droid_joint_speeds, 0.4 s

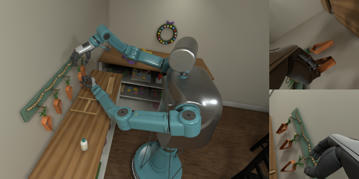R joints 102 15 -50 69 59 -81 5, 672 -67 367, 24 0 -97, 77 61 19, 31, tips 15 24 124, 21 70 125, 4 70 125. L joints 81 -6 -91 49 -63 -23 69, 715 -161 166, 98 -13 -15, 7 94 -33, 0, tips 15 -42 122, 21 -51 124, 3 -53 124. Torso joints 232. Base. Camera 361 673 825, -3 -79 -62, -99 -8 14

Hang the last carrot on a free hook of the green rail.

[0.00, 0.00, 0.00, 0.00, 0.00, 0.00, 0.00, 0.67, 0.000, 0.000, 0.000, 0.000, 0.000, 0.000, 0.000, 0.000, 0.000, 0.02, -0.20, -0.10, -0.48, -0.62, 0.05, 0.76, 1.00, 0.000, 0.000, 0.000, 0.000, 0.000, 0.000, 0.000, 0.000, 0.000, 0.000, 0.000, 0.000, 0.000]
